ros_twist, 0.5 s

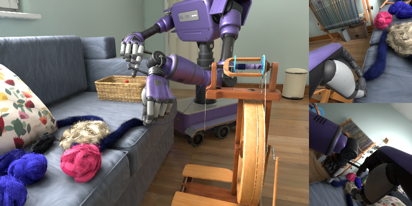R 816 383 696, 41 54 -74, 17 75 64, 28, tips 26 44 218, 36 120 219, 4 76 130, -18 70 115, -38 69 104. L 880 654 475, 27 -2 -96, -20 -98 -4, 0, tips 29 -66 195, 32 -92 198, 11 -78 113, -18 -74 100, -38 -72 91. Camera 1267 1570 885, -41 -86 -29, -90 44 -4

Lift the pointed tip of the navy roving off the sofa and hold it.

right_twist: {linear: {x: 0.000, y: 0.000, z: 0.000}, angular: {x: 0.00, y: 0.00, z: 0.00}}
right_gripper: {position: 0.028}
right_thumb: {thumb_x: 0.000, thumb_y: 0.000, thumb_z: 0.000}
right_index: {index_x: 0.000, index_y: 0.000, index_z: 0.000}
right_middle: {middle_x: 0.000, middle_y: 0.000, middle_z: 0.000}
right_ring: {ring_x: 0.000, ring_y: 0.000, ring_z: 0.000}
right_little: {little_x: 0.000, little_y: 0.000, little_z: 0.000}
left_twist: {linear: {x: 0.000, y: 0.000, z: 0.009}, angular: {x: 0.00, y: 0.00, z: 0.00}}
left_gripper: {position: 0.000}
left_thumb: {thumb_x: 0.000, thumb_y: 0.000, thumb_z: 0.000}
left_index: {index_x: 0.000, index_y: 0.000, index_z: 0.000}
left_middle: {middle_x: 0.000, middle_y: -0.002, middle_z: -0.003}
left_ring: {ring_x: -0.001, ring_y: -0.002, ring_z: -0.003}
left_little: {little_x: 0.000, little_y: -0.001, little_z: -0.003}
